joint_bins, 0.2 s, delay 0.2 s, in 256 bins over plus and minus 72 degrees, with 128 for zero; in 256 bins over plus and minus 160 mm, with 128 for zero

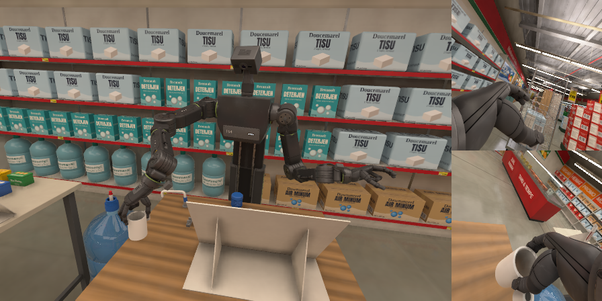R joints 79 20 -97 58 48 -73 90, 684 -182 137, 0 0 -100, 77 -64 0, 50, tips 12 9 104, 20 73 105, 5 72 105, -8 35 47, -18 35 43. L joints -13 12 33 121 -70 -66 128, 308 602 271, 52 84 -17, 70 -53 -48, 60, tips 13 -3 105, 20 -76 105, 6 -76 106, -8 -34 55, -17 -32 50. Torso joints 784. Base. Camera 1151 276 574, -90 -31 -30, -34 94 5

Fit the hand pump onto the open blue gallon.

128 128 128 128 128 128 128 113 128 128 128 128 128 128 128 128 128 128 128 128 128 128 128 128 128 128 128 128 128 128 190 128 128 128 128 128 128 128 128 128 128 128 128 128 128 128 128 117 101 130
